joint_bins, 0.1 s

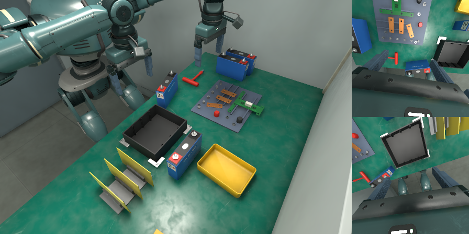R joints 106 23 -86 99 -74 97 -102, 414 -48 1046, 0 0 -100, 0 -100 0, 110. L joints 108 45 -95 91 -77 97 -133, 491 229 1035, 0 0 -100, 0 -100 0, 110. Torso joints 356. Base. Camera 869 -317 1425, -49 47 -73, 72 69 -4

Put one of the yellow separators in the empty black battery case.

128 128 128 127 128 128 128 255 128 128 128 127 128 128 128 255 128 140 119 131
